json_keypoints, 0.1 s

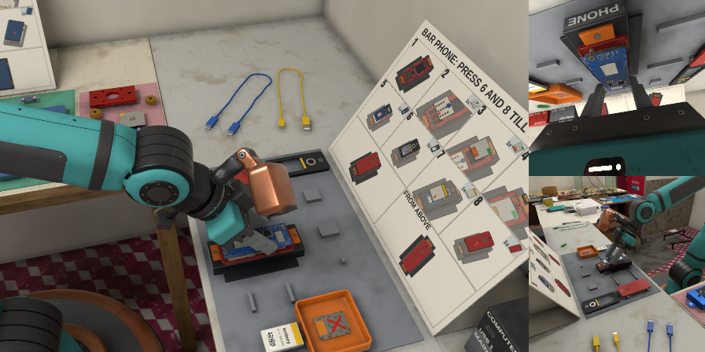R 455 -187 46, 58 -23 -79, 37 93 0, 45. Camera 155 -583 649, 44 57 -69, 80 -60 1
{"arm": {"points": [385.5, -159.9, 139.8, 442.7, -217.6, 45.7, 466.5, -157.3, 45.6]}}

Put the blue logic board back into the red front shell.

{"arm": {"points": [386.0, -159.9, 135.8, 444.5, -214.4, 41.8, 465.9, -160.3, 41.7]}}
